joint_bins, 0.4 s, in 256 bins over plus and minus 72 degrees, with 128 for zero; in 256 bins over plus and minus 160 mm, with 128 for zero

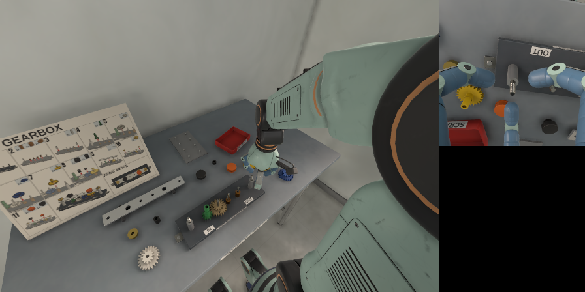R joints 31 -13 132 6 51 -103, 238 -147 96, 0 -1 -100, 37 93 -1, 42, tips 0 -29 132, 25 14 132, -25 14 132. Torso joints 165. Base. Camera 46 161 569, 58 -43 -69, -60 -80 0

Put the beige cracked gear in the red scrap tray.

92 121 132 120 128 169 75 128 128 128 128 128 128 128 128 128 128 128 128 128
